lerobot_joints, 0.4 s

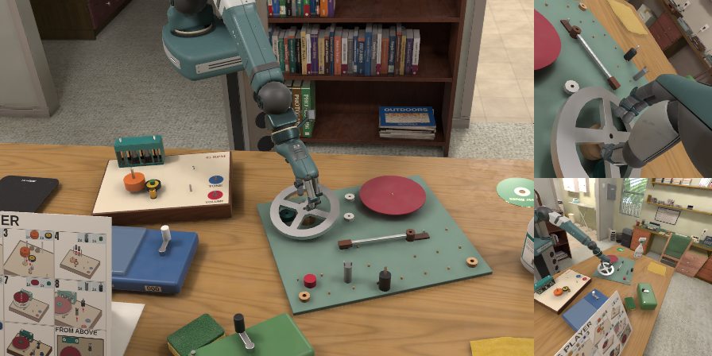R joints -92 62 67 14 0, 19 732 76, 0 0 -100, -3 100 0, 42, tips 15 18 124, 24 75 126, 7 76 126. Torso joints 624. Base. Camera 464 1780 924, -26 -78 -57, -93 36 -6
{"j1.pos": -92.1, "j2.pos": 61.8, "j3.pos": 66.6, "j4.pos": 14.4, "j5.pos": 0.1, "grip.pos": 44, "thumb_x.pos": 15.2, "thumb_y.pos": 18.1, "thumb_z.pos": 124.2, "index_x.pos": 23.9, "index_y.pos": 74.8, "index_z.pos": 125.9, "middle_x.pos": 6.7, "middle_y.pos": 76.0, "middle_z.pos": 125.7, "t1.pos": 623.7, "forward.pos": 0.0, "left.pos": 0.0, "turn_left.pos": 0.0}

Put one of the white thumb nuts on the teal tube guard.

{"j1.pos": -92.1, "j2.pos": 61.6, "j3.pos": 66.4, "j4.pos": 14.8, "j5.pos": 0.1, "grip.pos": 44, "thumb_x.pos": 15.0, "thumb_y.pos": 18.2, "thumb_z.pos": 124.3, "index_x.pos": 23.9, "index_y.pos": 75.7, "index_z.pos": 124.9, "middle_x.pos": 6.6, "middle_y.pos": 75.5, "middle_z.pos": 125.7, "t1.pos": 623.7, "forward.pos": 0.0, "left.pos": 0.0, "turn_left.pos": 0.0}
